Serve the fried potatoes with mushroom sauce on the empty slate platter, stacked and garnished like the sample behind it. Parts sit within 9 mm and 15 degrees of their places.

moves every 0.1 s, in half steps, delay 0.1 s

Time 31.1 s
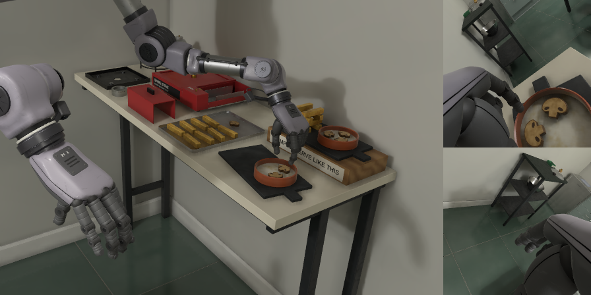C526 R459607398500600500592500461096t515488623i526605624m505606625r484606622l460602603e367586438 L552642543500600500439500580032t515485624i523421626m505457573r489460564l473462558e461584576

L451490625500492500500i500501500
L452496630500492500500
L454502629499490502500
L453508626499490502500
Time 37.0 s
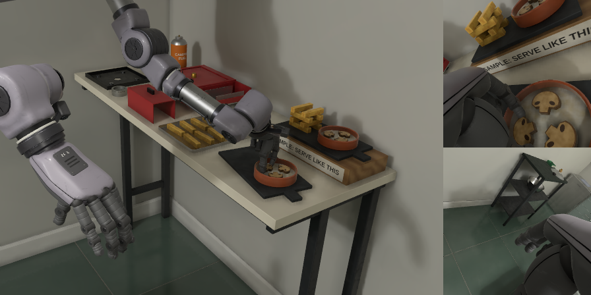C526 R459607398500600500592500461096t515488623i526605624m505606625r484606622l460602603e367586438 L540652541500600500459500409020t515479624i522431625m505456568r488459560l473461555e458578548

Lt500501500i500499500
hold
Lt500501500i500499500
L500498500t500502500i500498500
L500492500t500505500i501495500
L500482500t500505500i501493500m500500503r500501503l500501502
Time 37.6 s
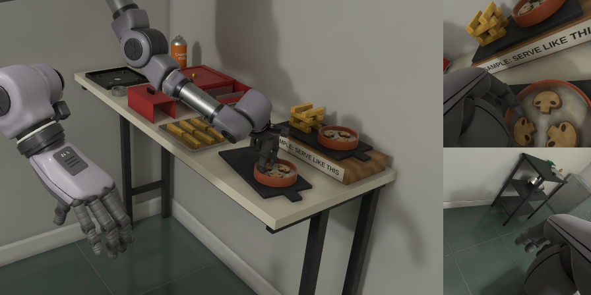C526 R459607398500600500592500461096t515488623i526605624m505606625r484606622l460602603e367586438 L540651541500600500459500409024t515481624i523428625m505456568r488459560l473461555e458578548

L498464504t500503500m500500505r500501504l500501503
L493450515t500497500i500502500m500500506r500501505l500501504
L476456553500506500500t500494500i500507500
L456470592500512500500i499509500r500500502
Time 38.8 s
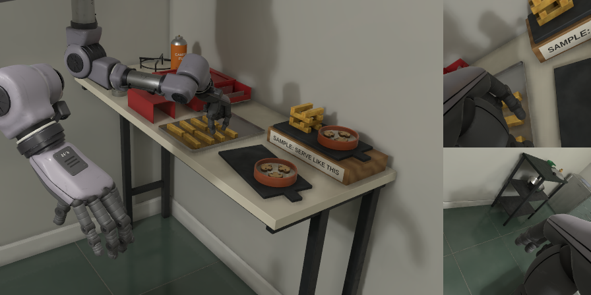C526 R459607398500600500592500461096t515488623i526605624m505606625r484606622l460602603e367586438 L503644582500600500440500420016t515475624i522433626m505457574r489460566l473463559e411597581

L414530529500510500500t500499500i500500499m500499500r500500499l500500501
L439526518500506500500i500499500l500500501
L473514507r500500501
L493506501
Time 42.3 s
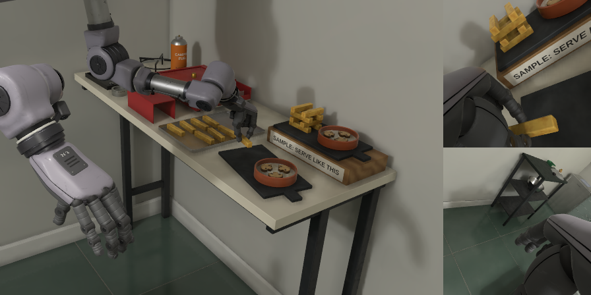C526 R459607398500600500592500461096t515488623i526605624m505606625r484606622l460602603e367586438 L528647573499600501429500430004t515467624i521442625m505456566r488459559l473462554e431595576

L527538488499502497500
L508532497
L500516500t502494498l500499499
L500506500
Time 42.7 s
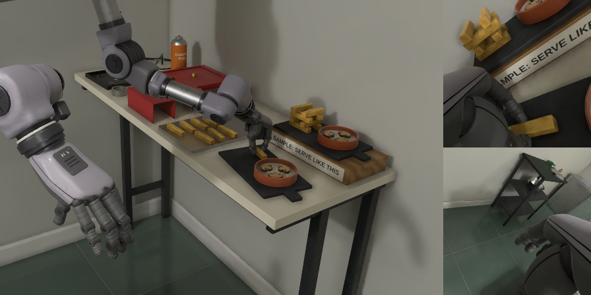C526 R459607398500600500592500461096t515488623i526605624m505606625r484606622l460602603e367586438 L536654570500600500428500431004t515467624i521442625m505456566r488459559l473462554e440593572

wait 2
Lt501496499i500504499
Lt500499500i500501500
Lt500501500i500499500
hold
Lt500501500i500499500
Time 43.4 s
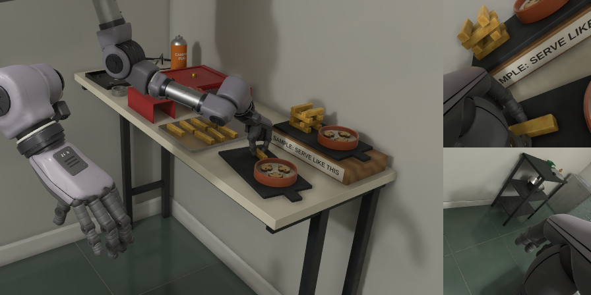C526 R459607398500600500592500461096t515488623i526605624m505606625r484606622l460602603e367586438 L536655570500600500428500431005t515468624i522440626m505456566r488459559l472461554e440593572

L500498500t500501500
L500492500t500503500i500497500
L497484503t500506500i500493500m500500502r500501502l500501502
L485474509500496500500m500500505r500501504l500501504
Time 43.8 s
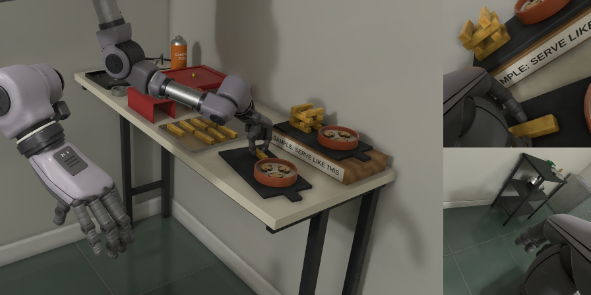C526 R459607398500600500592500461096t515488623i526605624m505606625r484606622l460602603e367586438 L536654570500600500428500431009t515470624i522438626m505456566r488459559l473461554e440593572

L469468519500494500500t500503500m500500506r500501505l500501504
L439470538500490500500m500500505r500500504l500501503
L411474554500484500500r500500503l500501502
L399486562501482503500
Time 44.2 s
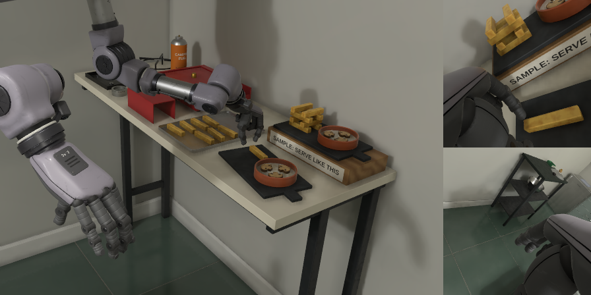C526 R460607398500600500592500461096t515488623i526605624m505606625r484606622l460602603e367586438 L527647575501600500432500427015t515475624i522433626m505456573r489460565l473462558e432595576

L397496563501482503500m500500501l500500501
L399510562500482500500
L404520560500482500500
L426520547502486501500
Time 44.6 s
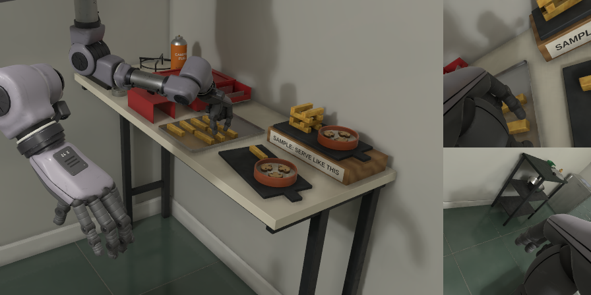C526 R459607398500600500592500461096t515488623i526605624m505606625r484606622l460602603e367586438 L505648589501600500442500418015t515475624i522433626m505456574r489460566l473463559e413597587

L450516532502492501500
L476510513500496500500
hold
L500500500
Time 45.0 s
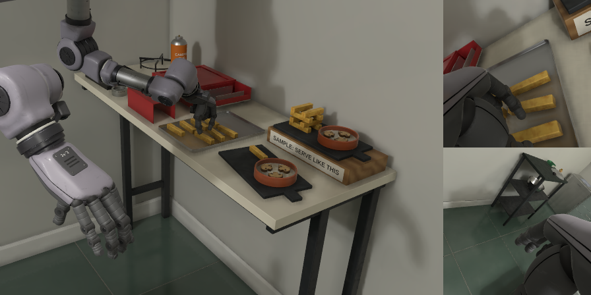C526 R459607398500600500592500461096t515488623i526605624m505606625r484606622l460602603e367586438 L495650595501600500447500415015t515475624i522433626m505456574r489460566l473463559e403595594

hold
L500502500
L499510502
L500520504t501499500i500502500
L500528504t501498500i500503499
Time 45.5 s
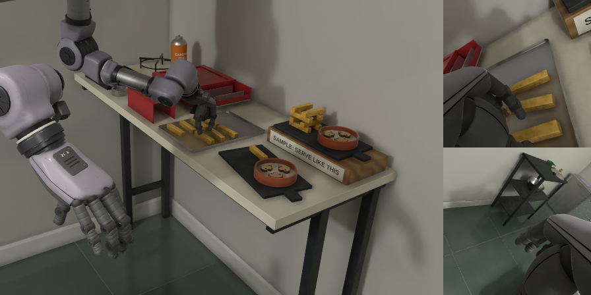C526 R459607398500600500592500461096t515488623i526605624m505606625r484606622l460602603e367586438 L496651595500600500447500415015t515475624i522433626m505456574r489460566l473463559e403595594

L501528503t501495499i500506498m500500498r500500498l500500498
L500516500t500498500i500503500m500501500r500500501l500500501
Lt500496500i500504501m500500501r500500501l500500501
Lt499494501i500501501m500500501r500500501l500500501
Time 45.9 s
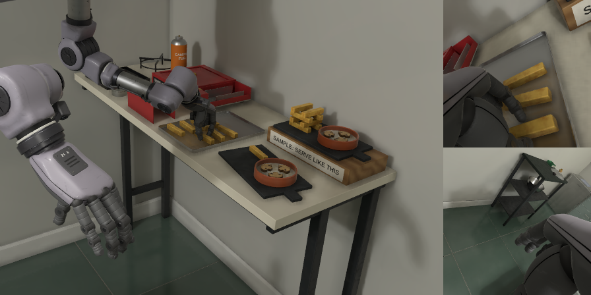C526 R459607398500600500592500461096t515488623i526605624m505606625r484606622l460602603e367586438 L496656595500600500447500415009t516471624i522438625m505456573r489460565l473463559e403595594

Lt500497500i500504500
Lt500496500i500504500
Lt500498499i500502499
Lt501494498i500505498m500500498r500500498l500500498
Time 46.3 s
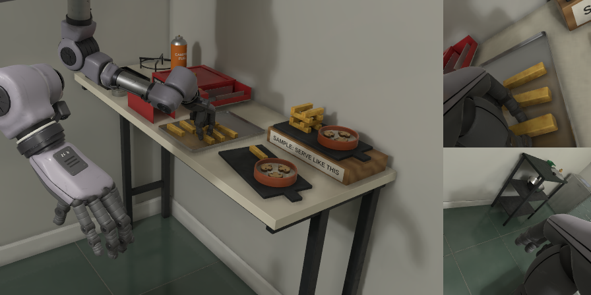C526 R459607398500600500592500461096t515488623i526605624m505606625r484606622l460602603e367586438 L496656595500600500447500415005t515468624i522440626m505457574r489460566l473463560e403595594

L500498500m500500497r500500497
L503474497m500500497r500500497l500500497
L511450490500502500500t500495499m500500497r500500497
L541448459500510500500m500500497r500500497l500500498
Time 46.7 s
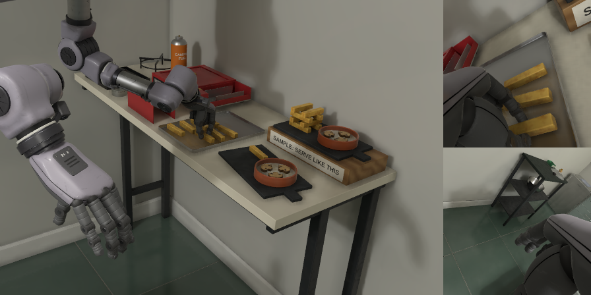C526 R459607398500600500592500461096t515488623i526605624m505606625r484606622l460602603e367586438 L496654595500600500447500415003t515466624i522440625m505456572r489460563l473463557e403595594

L571458427499518502500i500505498m500500497l500500498
L591476407499520502500m500500497r500499498l500499498
L593494406500522500500
L586514414501520498500
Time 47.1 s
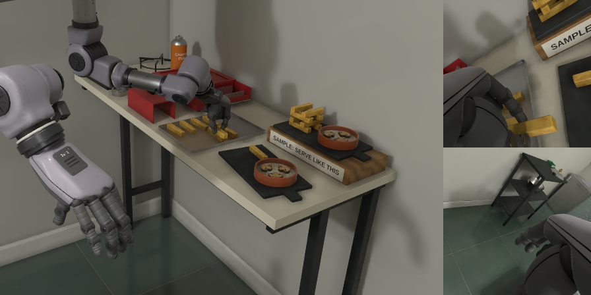C526 R459607398500600500592500461096t515488623i526605624m505606625r484606622l460602603e367586438 L509645582499600500438500421003t514466624i522440625m505456568r489460560l473462555e414597582

L577528423501518498500
L554538444498514499500
L526542472498508499500
L505534494
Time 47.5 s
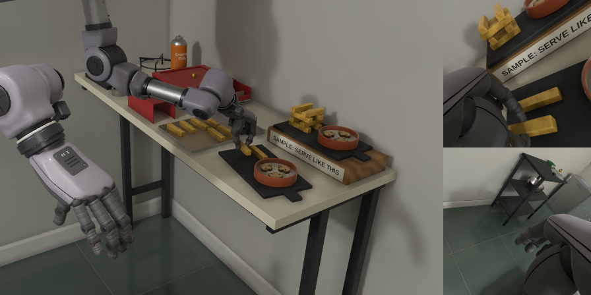C526 R460607398500600500592500461096t515488623i526605624m505606625r484606622l460602603e367586438 L525650565500600500428500430003t514466624i522440625m505456567r488459560l473462554e428595570

L501518498
L502506501
hold
hold
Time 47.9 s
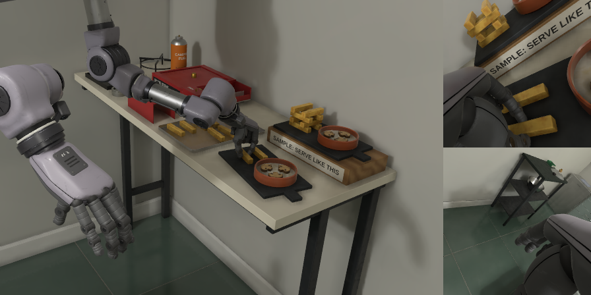C526 R459607398500600500592500461096t515488623i526605624m505606625r484606622l460602603e367586438 L526655564500600500428500431003t514466624i522441625m505456567r488459560l473462554e430595570

hold
hold
Lt502495499r500499499l500499499
hold
L497502501
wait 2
Lt501497499i500504499
Lt500499500i500501500
Lt500501500i500499500
hold
L500500500t500501500i500499500
L500496500t500501500i500499500
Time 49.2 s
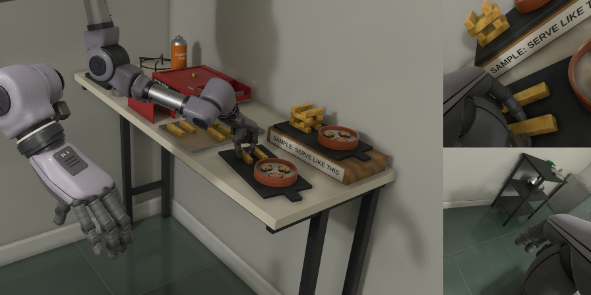C526 R459607398500600500592500461096t515488623i526605624m505606625r484606622l460602603e367586438 L525655565500600500428500431005t515467624i522439625m505456567r488458559l472461553e429595570

L500490500t500503500i500497500
L499482502t500506500i500495500m500500502r500501502l500501502
L489468510500498500500m500500505r500501504l500501504
L472458522500496500500t500504500m500500506r500501505l500501504
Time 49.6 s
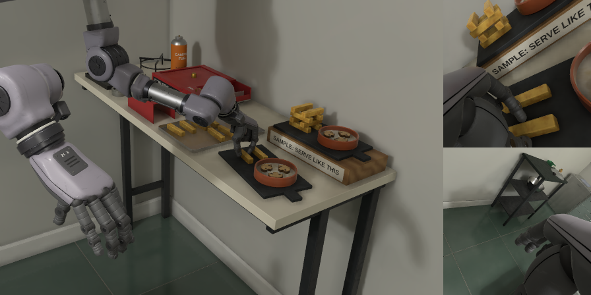C526 R459607398500600500592500461096t515488623i526605624m505606625r484606622l460602603e367586438 L525653565500600500428500431009t515470624i522436625m505456567r488458559l473461554e429595570

L438464549500492500500i500499500r500501505l500501503
L410474571500490500500m500500503l500501502
L393484585502488501500i500499500
L391490589502488501500l500500501
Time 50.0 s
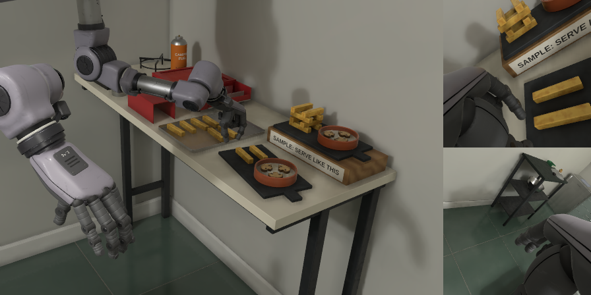C526 R459607398500600500592500461096t515488623i526605624m505606625r484606622l460602603e367586438 L514646574501600500431500427014t515474624i522433625m505457573r489460565l473462558e417597577

L392500587499488502500
L393510585499488502500
L396520582502488501500
L403524577502488501500
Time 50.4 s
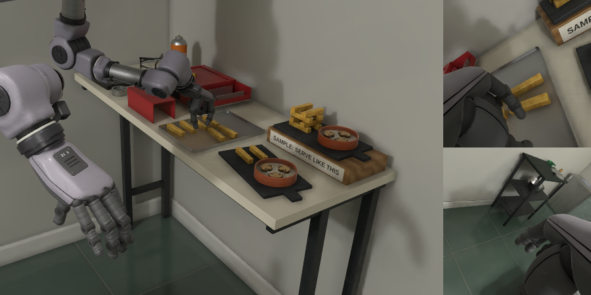C526 R459607398500600500592500461096t515488623i526605624m505606625r484606622l460602603e367586438 L490645593500600500438500422015t515474624i522432625m505457574r489460566l473462559e395593595

L423524562500490500500
L443520547500494500500
L472510522
L490504507
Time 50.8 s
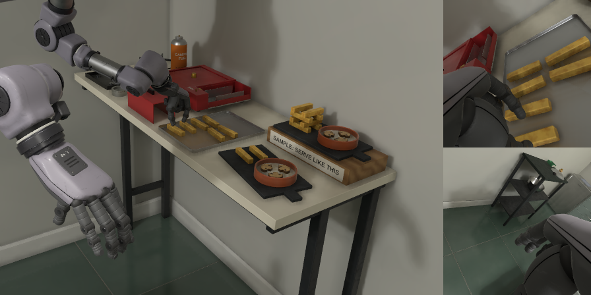C526 R459607398500600500592500461096t515488623i526605624m505606625r484606622l460602603e367586438 L473650607500600500443500418015t515474624i522432625m505457574r489460566l473462559e382585609

hold
hold
hold
hold
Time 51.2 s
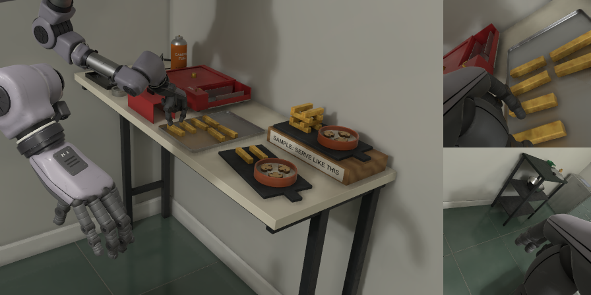C526 R459607398500600500592500461096t515488623i526605624m505606625r484606622l460602603e367586438 L472650608500600500444500417015t515474624i522432625m505457574r489460566l473462559e381584610

hold
L501500498
hold
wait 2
L500512500
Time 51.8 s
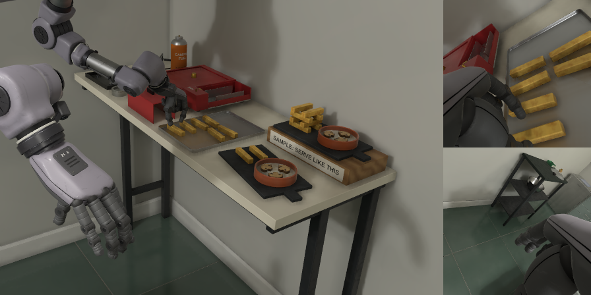C526 R459607398500600500592500461096t515488623i526605624m505606625r484606622l460602603e367586438 L472650608500600500444500417015t515474624i522432625m505457574r489460566l473462559e381585609

L501526498500498500500t501499500
L501530498
L501524498t501495499i500504499m500500498r500500499l500500499
L499514502t500499500i500500501m500499500r500500501l500500501
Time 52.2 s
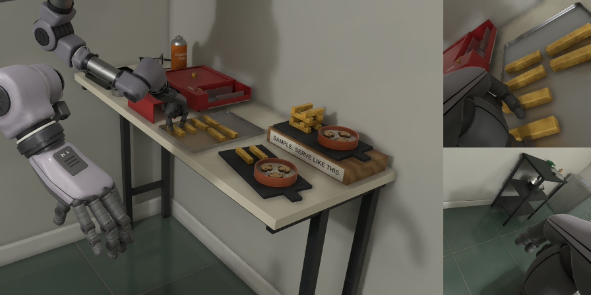C526 R459607398500600500592500461096t515488623i526605624m505606625r484606622l460602603e367586438 L472655607500600500444500417014t515473624i522433625m505457574r489460566l473462559e382586608

Lt500497501i500503501m500500501r500500501l500500501
L500500500t499495501i499505501m500500501
Lt500496500
Lt500495500i499507500
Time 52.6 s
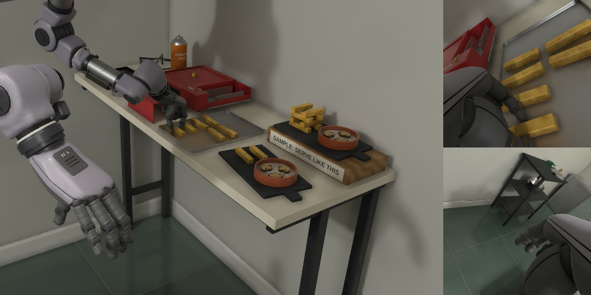C526 R459607398500600500592500461096t515488623i526605624m505606625r484606622l460602603e367586438 L472657607500600500444500417007t515469625i522437626m505456574r489460566l473462560e382586608

Lt500496499i499505499r500500499l500500499
Lt500493498i499507497m500500497r500500497l500500498
L500496500l500500497
L503472497500504500500t501492498i499507498m500500497r500500497
